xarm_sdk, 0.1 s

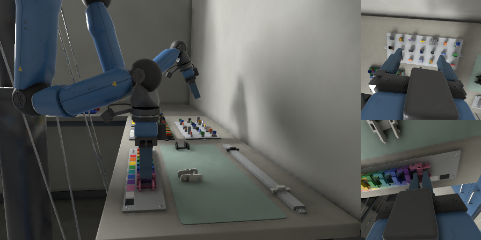R 314 -296 46, 0 0 -100, 11 -99 0, 12. L 492 391 182, 39 16 -91, 3 -99 -16, 94. Base. Camera 368 -916 278, 4 98 -17, 100 -4 2
right.set_servo_cartesian([314.2, -295.7, 46.0, 179.9, -0.1, 6.3])
right.set_gripper_position(108)
left.set_servo_cartesian([491.8, 390.9, 181.8, -169.7, -22.8, -2.1])
left.set_gripper_position(850)
base.move(0.0, 0.0, 0.0)

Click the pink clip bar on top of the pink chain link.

right.set_servo_cartesian([314.4, -295.7, 38.7, 179.8, -0.2, 6.3])
right.set_gripper_position(0)
left.set_servo_cartesian([491.8, 390.7, 181.9, -169.7, -22.8, -2.1])
base.move(0.1, 0.1, 0.0)
